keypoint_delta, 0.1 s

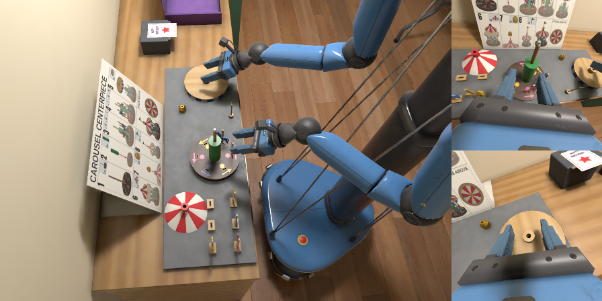R -44 1008 859, -81 57 11, 14 0 99, 56. L 57 917 511, -81 57 15, 18 0 98, 44. Base. Camera 1090, 2 88 47, 100 -3 0

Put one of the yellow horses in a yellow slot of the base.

R499501501500500499500500499 L478481484481503446517503444 B500500500
